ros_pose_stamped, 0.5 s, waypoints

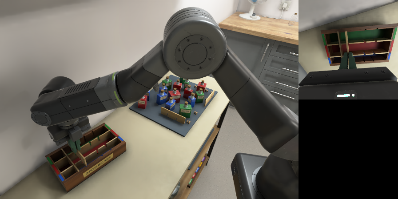R 723 -7 100, 0 0 -100, -59 -81 0, 3. Base. Camera 432 375 638, 10 -79 -61, -99 -16 4
pose: {position: {x: 0.7234, y: -0.0068, z: 0.0997}, orientation: {x: 0.951, y: -0.309, z: 0.000, w: 0.000}}
gripper: {position: 0.0028}
base: {forward: 0.0000, left: 0.0000, turn_left: 0.000}

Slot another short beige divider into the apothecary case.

pose: {position: {x: 0.7228, y: -0.0066, z: 0.0900}, orientation: {x: 0.951, y: -0.309, z: 0.000, w: 0.000}}
gripper: {position: 0.0000}
base: {forward: 0.0001, left: 0.0001, turn_left: 0.000}
